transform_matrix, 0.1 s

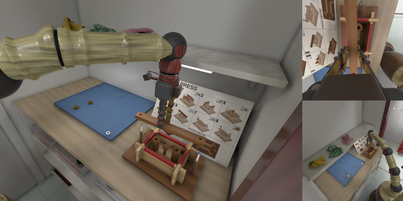R 703 -260 194, 2 1 -100, -96 -26 -3, 33. Base. Camera 338 -512 554, 64 56 -52, 69 -72 6
matrix: 0.262 -0.965 0.025 0.703 -0.965 -0.262 0.011 -0.260 -0.004 -0.026 -1.000 0.194; gripper: 0.033
base: 0.000 0.000 0.000

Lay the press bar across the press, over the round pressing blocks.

matrix: 0.177 -0.984 0.007 0.709 -0.984 -0.177 0.000 -0.276 0.001 -0.007 -1.000 0.186; gripper: 0.001
